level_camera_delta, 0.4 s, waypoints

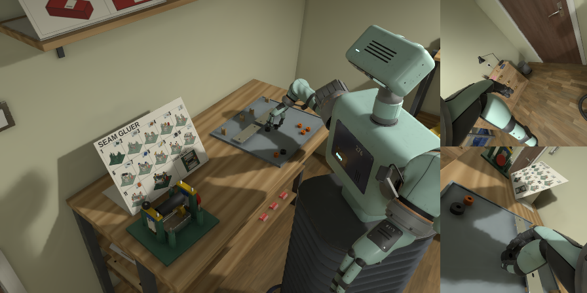R 260 934 1374, 0 100 0, -97 0 -26, 18, tips 13 23 104, 20 54 106, 6 55 105. L 223 516 329, 0 100 0, 84 0 55, 81, tips 13 10 103, 18 -89 104, 3 -90 105. Base. Camera 992, 0 61 79, 100 0 0

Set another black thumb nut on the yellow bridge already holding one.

R410447377499469500485t502516495i499492498m500493497 L500500499500500500500 B500500500
